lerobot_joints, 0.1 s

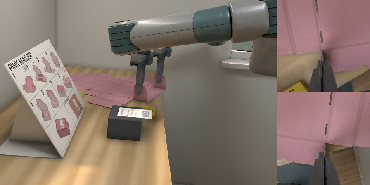R joints 59 42 -65 109 -111 99 -120, 568 -234 53, 1 0 -100, 0 -100 0, 2. L joints 76 16 -89 97 75 -88 81, 569 -3 53, 1 -1 -100, -1 -100 1, 2. Torso joints 799. Base. Camera 37 1199 475, 39 -87 -31, -90 -43 8
{"right_j1.pos": 59.0, "right_j2.pos": 42.3, "right_j3.pos": -65.5, "right_j4.pos": 108.5, "right_j5.pos": -111.2, "right_j6.pos": 98.8, "right_j7.pos": -120.3, "right_grip.pos": 1, "left_j1.pos": 75.6, "left_j2.pos": 16.4, "left_j3.pos": -89.0, "left_j4.pos": 97.3, "left_j5.pos": 75.2, "left_j6.pos": -87.7, "left_j7.pos": 80.6, "left_grip.pos": 1, "t1.pos": 798.7, "forward.pos": 0.0, "left.pos": 0.0, "turn_left.pos": 0.0}

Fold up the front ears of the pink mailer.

{"right_j1.pos": 58.8, "right_j2.pos": 41.5, "right_j3.pos": -65.9, "right_j4.pos": 110.3, "right_j5.pos": -111.3, "right_j6.pos": 99.8, "right_j7.pos": -118.1, "right_grip.pos": 0, "left_j1.pos": 75.4, "left_j2.pos": 18.1, "left_j3.pos": -89.2, "left_j4.pos": 100.0, "left_j5.pos": 75.4, "left_j6.pos": -88.5, "left_j7.pos": 81.3, "left_grip.pos": 0, "t1.pos": 798.8, "forward.pos": 0.2, "left.pos": 0.0, "turn_left.pos": 0.0}
